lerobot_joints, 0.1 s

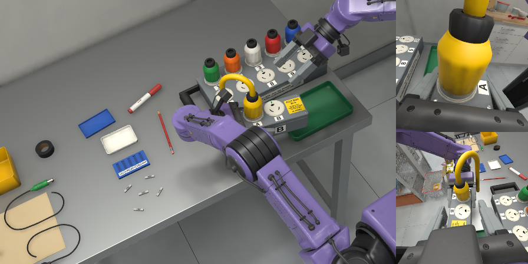R joints 126 30 57 86 8 -51 -53, 563 25 270, 7 85 -52, 100 -9 -2, 64. L joints 123 6 -1 71 93 -110 83, 557 112 141, -25 -88 -40, -96 27 0, 79. Torso joints 709. Camera -245 575 1381, 57 -20 -80, -51 -84 -16
{"right_j1.pos": 125.9, "right_j2.pos": 29.6, "right_j3.pos": 57.4, "right_j4.pos": 85.9, "right_j5.pos": 8.4, "right_j6.pos": -51.1, "right_j7.pos": -53.5, "right_grip.pos": 68, "left_j1.pos": 123.1, "left_j2.pos": 5.6, "left_j3.pos": -1.4, "left_j4.pos": 70.9, "left_j5.pos": 92.7, "left_j6.pos": -109.7, "left_j7.pos": 83.4, "left_grip.pos": 84, "t1.pos": 708.8}

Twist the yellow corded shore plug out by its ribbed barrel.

{"right_j1.pos": 122.8, "right_j2.pos": 26.5, "right_j3.pos": 59.2, "right_j4.pos": 84.8, "right_j5.pos": 8.2, "right_j6.pos": -47.9, "right_j7.pos": -56.6, "right_grip.pos": 68, "left_j1.pos": 123.4, "left_j2.pos": 4.9, "left_j3.pos": 1.5, "left_j4.pos": 69.0, "left_j5.pos": 91.4, "left_j6.pos": -113.3, "left_j7.pos": 86.4, "left_grip.pos": 74, "t1.pos": 709.1}
